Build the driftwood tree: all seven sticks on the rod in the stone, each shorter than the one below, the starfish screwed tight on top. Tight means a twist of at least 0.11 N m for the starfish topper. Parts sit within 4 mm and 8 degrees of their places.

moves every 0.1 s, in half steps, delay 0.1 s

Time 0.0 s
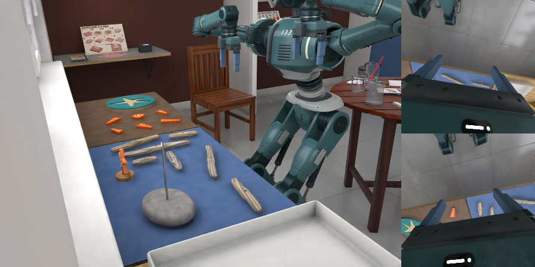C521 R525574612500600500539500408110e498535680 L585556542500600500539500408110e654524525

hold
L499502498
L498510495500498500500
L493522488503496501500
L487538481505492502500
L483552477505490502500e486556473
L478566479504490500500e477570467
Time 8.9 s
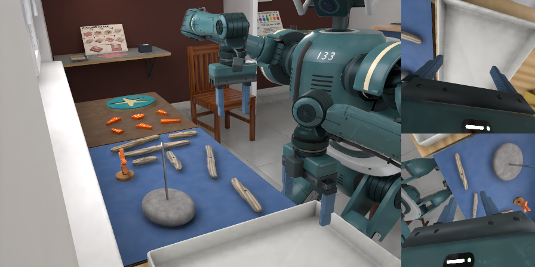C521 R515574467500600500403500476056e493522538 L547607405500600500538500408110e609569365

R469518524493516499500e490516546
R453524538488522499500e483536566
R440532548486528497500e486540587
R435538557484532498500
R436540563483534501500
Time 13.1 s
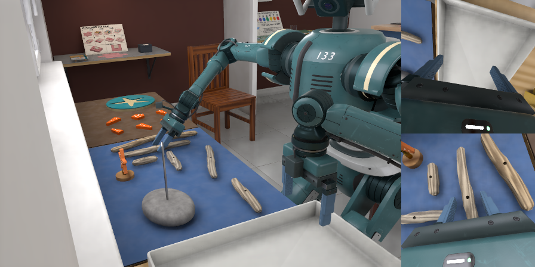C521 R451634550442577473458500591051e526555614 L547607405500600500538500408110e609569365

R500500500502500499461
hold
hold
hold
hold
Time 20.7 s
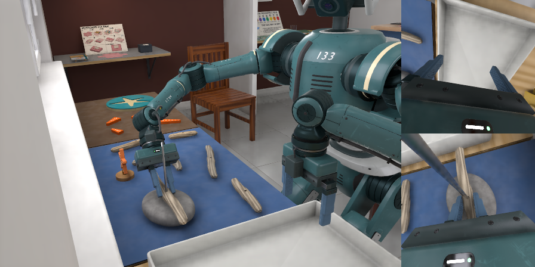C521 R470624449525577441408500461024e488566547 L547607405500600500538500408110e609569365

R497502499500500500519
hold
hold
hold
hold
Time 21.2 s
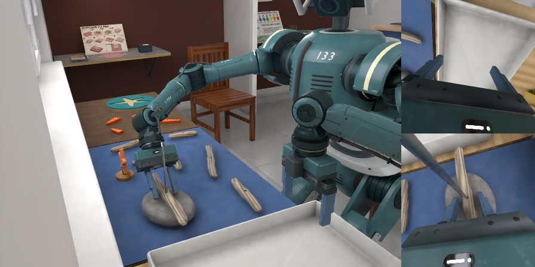C521 R470624449525577441408500461043e488566547 L547607405500600500538500408110e609569365

hold
R499492507 L496502511501496497460
R495484518 L491502524502492495460
R485476535501504502500 L482506543503486492460e445512504
R476472550501510502500 L473508562507478490461e427508508
R467472569503518501500 L465510581510472487500e410502513
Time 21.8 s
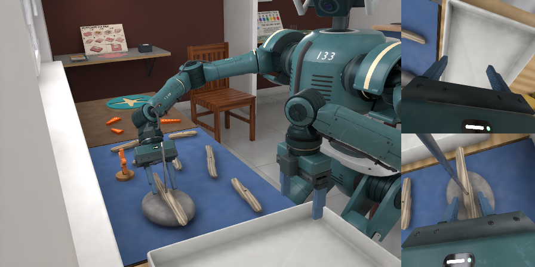C521 R468620454523577441407500463043e488563554 L544608411505600502545500411081e598572366

R460474583504524500500 L460512594511470484500e399492518
R457478591506528499500 L458512599511468484500e400494526
R458484593507528501500 L458512599513468485500e408512538
R458486593505528502500 L457512597514466487500
R458488593504528500500 L456512598514466487500
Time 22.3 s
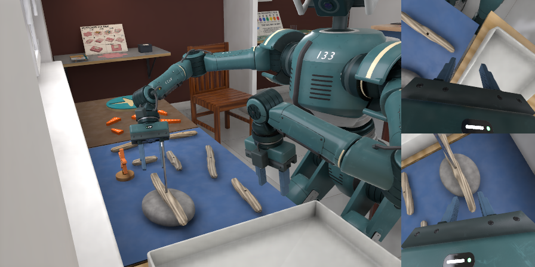C521 R458614477508580440401500486043e492557574 L534611436516598514569500427056e573574375

R458490593506528499500 L456512600516468486500
R456492594506528499500 L456512600517468488500
R457494595506528499500 L456512598518466490500
R459494595506528499500 L454512599518466492500
R459494595506528499500 L452512600518468492500
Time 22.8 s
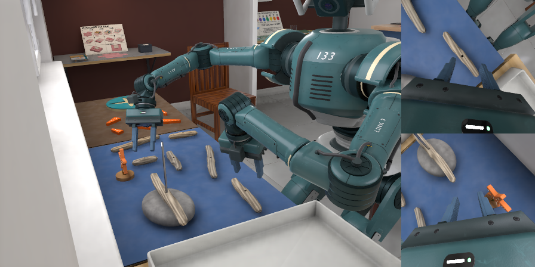C521 R447612502493583444401500512043e500554590 L522614463519593533587499452056e558582389

R458494593506528499500 L451512598517468495500
R463496584506526499500e523488532 L452514600518466496500
R471498567504522498500e517488523 L452514600520466496500
R480498548504514498500 L453516597520466496500
R487500530502508499500 L452516595519468498500
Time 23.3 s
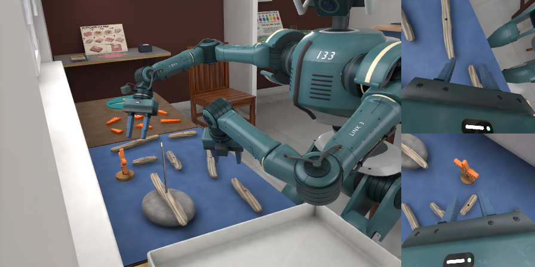C521 R438611524482585451406500534043e506552597 L510618490512585552598499480056e550589405

R493498514 L456516585518470501500
R498500505500502500500 L463516571514474503500
R500500500 L476516550510482502500
L487512530507488501500
L494508511
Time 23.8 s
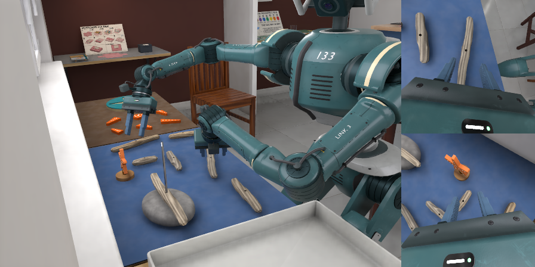C521 R437610527481586452407500537043e506552598 L502622509500578563600499501056e548594416

hold
hold
L500500500
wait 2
L498506505
L498514510
L496524521
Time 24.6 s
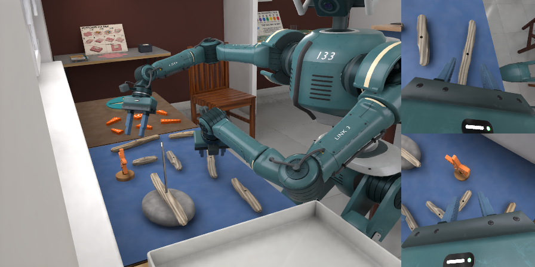C521 R437610527481586452407500537043e506552598 L501624511498577564600500503056e548595417

L495532528501500502500
L495536533
L498536529
L498528525
L500518515
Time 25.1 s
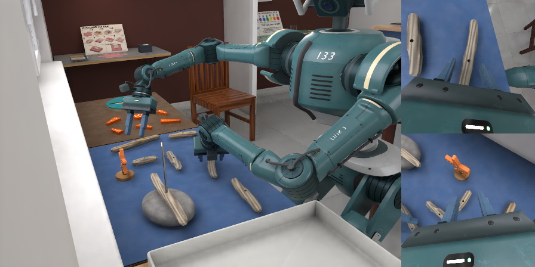C521 R437610527481586452407500537043e506552598 L501632518498577564600500502056e548598424

L499508507
hold
L500500500
L500500500500500500460
L500500500500500500460
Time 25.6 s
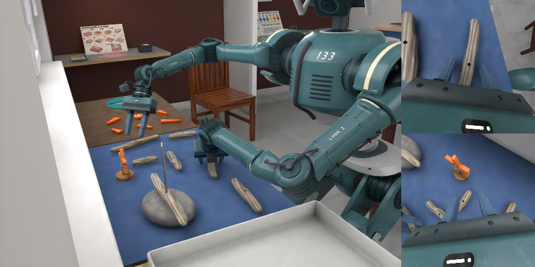C521 R437610527481586452407500537043e506552598 L500634520498577564600501502056e548598425

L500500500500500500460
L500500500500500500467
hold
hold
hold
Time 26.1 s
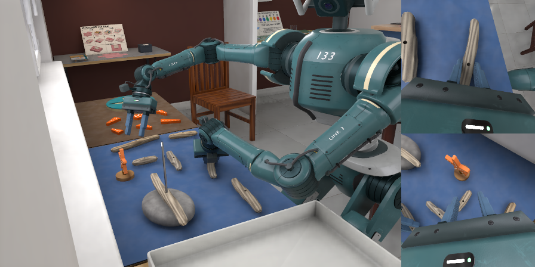C521 R437610527481586452407500537043e506552598 L500634520498577564600501502025e548598425

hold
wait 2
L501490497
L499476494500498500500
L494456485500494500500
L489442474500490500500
